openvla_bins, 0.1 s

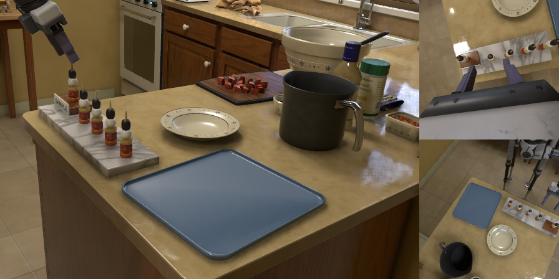R -313 -190 1040, 32 71 63, 60 37 -71, 60. Camera 466, 7 -91 -41

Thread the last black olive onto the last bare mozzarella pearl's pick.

125 124 124 128 128 128 139
